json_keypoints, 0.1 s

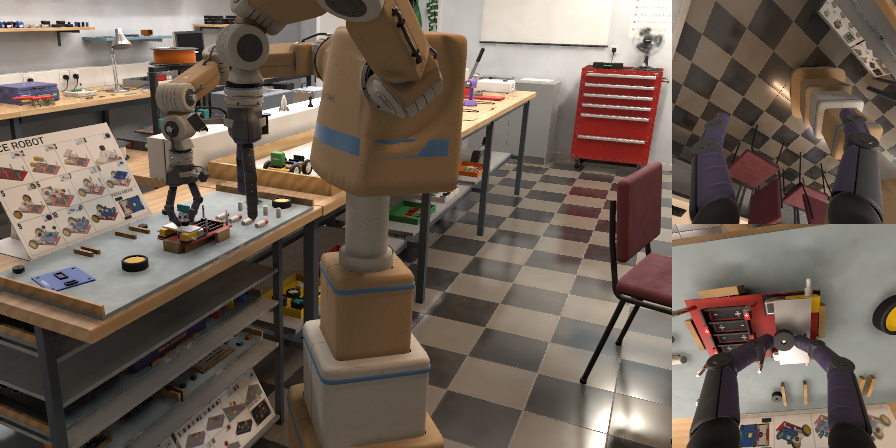R 404 -272 80, 1 0 -100, 76 65 1, 22, tips 0 -19 145, 0 19 146. L 304 312 299, 0 0 -100, 0 -100 0, 126, tips 0 75 146, 0 -74 147. Base. Camera 407 1311 588, -23 -92 -32, -97 24 2
{"right": {"points": [403.4, -272.3, 200.0, 388.3, -285.4, 79.9, 420.1, -258.3, 80.2], "thumb": [0.0, -19.5, 145.2], "index": [0.0, 18.8, 146.4]}, "left": {"points": [304.6, 311.5, 419.2, 304.4, 238.5, 299.2, 304.3, 384.6, 299.3], "thumb": [0.0, 74.6, 146.0], "index": [0.0, -74.0, 146.6]}, "base": [0.0, 0.0, 0.000]}

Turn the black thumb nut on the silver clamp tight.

{"right": {"points": [403.3, -272.4, 200.0, 386.8, -286.5, 79.8, 421.2, -257.6, 80.1], "thumb": [0.0, -20.5, 144.9], "index": [0.0, 20.5, 146.3]}, "left": {"points": [304.8, 311.5, 419.2, 304.4, 238.5, 299.2, 304.4, 384.6, 299.2]}}
